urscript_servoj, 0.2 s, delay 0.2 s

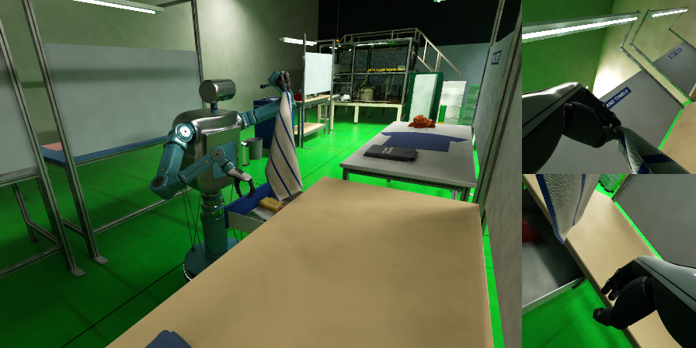R joints 37 47 -24 129 46 -86 25, 474 -219 909, 3 1 -100, 93 37 3, 25, tips 15 27 124, 21 67 125, 4 67 125. L joints 122 43 -65 110 66 -49 47, 526 52 1353, 59 -49 -64, -50 41 -77, 0, tips 14 -38 124, 22 -51 126, 4 -48 125. Torso joints 252. Base. Camera 1255 -1108 1435, -57 75 -34, 80 60 -3
servoj([0.6518, 0.8150, -0.4202, 2.2587, 0.8037, -1.4975, 0.4446]) # right
rq_move(188) # right
set_thumb([0.015, 0.027, 0.124]) # right
set_index([0.021, 0.067, 0.125]) # right
set_middle([0.004, 0.067, 0.125]) # right
servoj([2.1227, 0.7521, -1.1395, 1.9152, 1.1468, -0.8635, 0.8148]) # left
rq_move(255) # left
set_thumb([0.014, -0.038, 0.124]) # left
set_index([0.022, -0.051, 0.126]) # left
set_middle([0.004, -0.048, 0.125]) # left
set_torso([0.252])
set_base([0.000, 0.000, 0.0000])

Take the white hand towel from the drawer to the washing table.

servoj([0.6670, 0.7964, -0.4513, 2.2679, 0.8376, -1.4846, 0.3839]) # right
rq_move(167) # right
set_thumb([0.015, 0.023, 0.124]) # right
set_index([0.021, 0.071, 0.125]) # right
set_middle([0.004, 0.071, 0.125]) # right
servoj([2.1159, 0.7728, -1.1337, 1.9142, 1.1674, -0.8540, 0.7895]) # left
set_thumb([0.021, -0.076, 0.103]) # left
set_index([0.018, -0.024, 0.111]) # left
set_middle([0.005, -0.035, 0.117]) # left
